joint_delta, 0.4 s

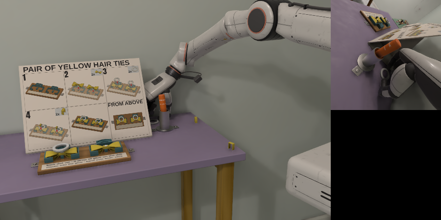R joints 3 73 39 24 74 -132, 845 104 0, 20 1 -98, 8 100 3, 23, tips 24 36 155, 23 99 157, 8 62 105, -14 57 93, -30 55 85. Torso joints 527. Base. Camera -153 652 393, 82 -50 -29, -53 -85 -3

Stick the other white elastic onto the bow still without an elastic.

R500500500500500500485t501503499i501496499m501500493r500500495l501501495 B500500500
